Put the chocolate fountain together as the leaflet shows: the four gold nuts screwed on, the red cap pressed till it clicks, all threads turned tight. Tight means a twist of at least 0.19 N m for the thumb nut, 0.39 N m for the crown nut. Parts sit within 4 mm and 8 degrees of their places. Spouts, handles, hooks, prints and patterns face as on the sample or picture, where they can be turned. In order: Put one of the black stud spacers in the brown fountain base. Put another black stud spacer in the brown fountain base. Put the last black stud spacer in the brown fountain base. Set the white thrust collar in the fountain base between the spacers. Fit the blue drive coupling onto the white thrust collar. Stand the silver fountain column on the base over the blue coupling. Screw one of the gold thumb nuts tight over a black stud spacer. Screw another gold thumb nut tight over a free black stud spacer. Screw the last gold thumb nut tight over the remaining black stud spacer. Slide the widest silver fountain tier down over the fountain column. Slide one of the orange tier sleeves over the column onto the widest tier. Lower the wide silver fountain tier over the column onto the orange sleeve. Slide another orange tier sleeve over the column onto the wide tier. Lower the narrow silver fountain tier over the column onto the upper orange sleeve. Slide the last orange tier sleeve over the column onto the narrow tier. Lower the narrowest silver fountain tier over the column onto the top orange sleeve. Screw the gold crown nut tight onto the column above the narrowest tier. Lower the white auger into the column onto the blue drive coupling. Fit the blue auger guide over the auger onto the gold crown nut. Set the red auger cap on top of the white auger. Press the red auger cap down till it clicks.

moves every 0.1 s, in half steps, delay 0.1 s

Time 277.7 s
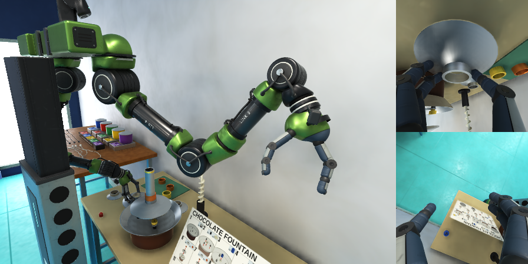C516 R550554351469585458407481531097t500442646i512556647m488556647e498566405 L409676531548588498532485594056t500524647i512441647m488460648e298597507

L537340497512492496500
L548340485508492495500
L557342472503492492500
L562346463501494492500
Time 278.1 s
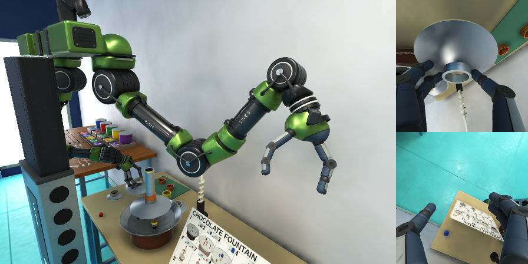C516 R549554351469585458407481531097t500442646i512556647m488556647e498566405 L414655531549587505528478594056t500524647i512441647m488460648e296597513

L566348454496494492500
L568352448494496494500
L569352444491496495500
L570354442491496495500
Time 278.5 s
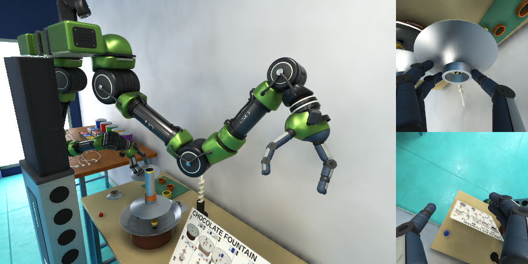C516 R550554351469585458407481531097t500442646i512556647m488556647e498566405 L426628524553585507523478595056t500524647i512441647m488460648e307602519

L569358433489498496500
L564362423489502496500
L555372407487508500500
L543386388487514500500
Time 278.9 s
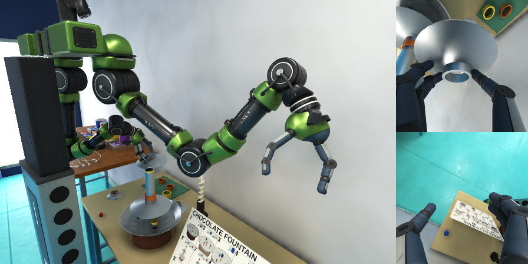C516 R550554351469585458407481531097t500442646i512556647m488556647e498566405 L436609515554584503522482596056t500524647i512441647m488460648e329608517

L529408368489524502500
L516432355488530504500
L506468355491536507500
L500502370494538511500
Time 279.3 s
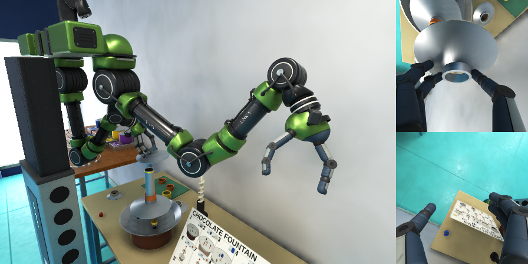C516 R550554351469585458407481531097t500442646i512556647m488556647e498566405 L442593493553584491534489594056t500524647i512441647m488460648e350609509

L497532408497530509500
L496544447
L495536479499510504500
L496522494499504502500
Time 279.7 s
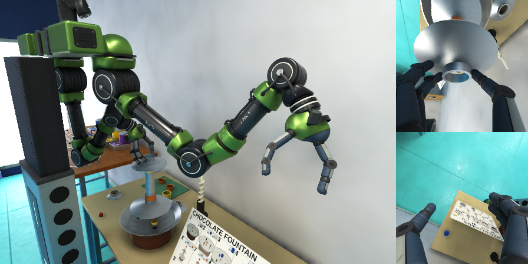C516 R550554350469585458407481531097t500442646i512556647m488556647e498566405 L442596479547587483547492588056t500524647i512441647m488460648e354608506

hold
hold
hold
hold
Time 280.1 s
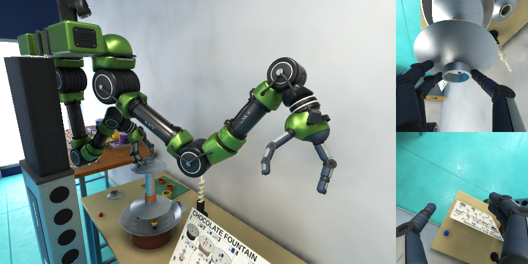C516 R550554351469585458407481531097t500442646i512556647m488556647e498566405 L442599478546587482549493587056t500524647i512441647m488460648e353609507

L496506501
L497516501
L497524501
L497530501
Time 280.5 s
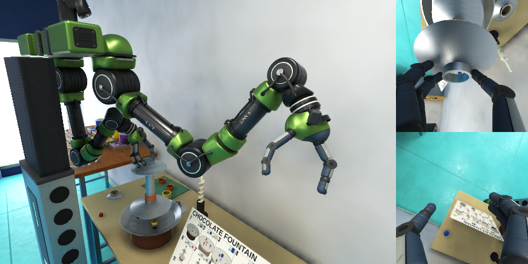C516 R550554351469585458407481531097t500442646i512556647m488556647e498566405 L442600478546587481549493587056t500524647i512441647m488460648e352609507

L496544501
L496560501
L496582501
L496598501
